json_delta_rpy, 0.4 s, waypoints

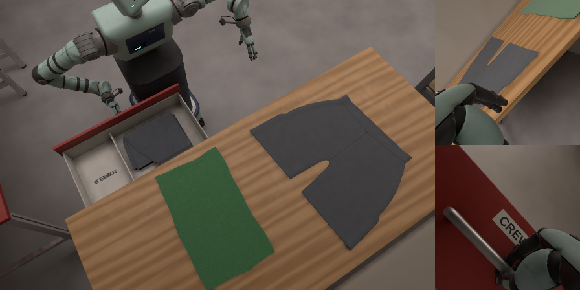R 248 -281 51, 82 0 -58, 58 -1 82, 0, tips 12 37 103, 17 43 104, 3 39 104. L 436 351 340, 0 0 -100, -100 0 0, 81, tips 13 10 103, 18 -89 104, 3 -90 105. Base. Camera 1176 -209 1424, -35 18 -92, 52 85 -3

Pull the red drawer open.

{"right": {"position": {"x": -2.5, "y": 1.2, "z": 2.7}, "rotation": {"roll": -0.2, "pitch": -0.1, "yaw": 0.0}, "thumb": {"thumb_x": 0.0, "thumb_y": -1.0, "thumb_z": 0.0}, "index": {"index_x": 0.0, "index_y": 1.4, "index_z": 0.1}, "middle": {"middle_x": 0.1, "middle_y": 1.8, "middle_z": 0.3}}, "left": {"position": {"x": -0.3, "y": 1.7, "z": -0.4}, "rotation": {"roll": 0.0, "pitch": -0.1, "yaw": 0.0}}, "base": {"forward": -0.5, "left": 0.2, "turn_left": 0.1}}
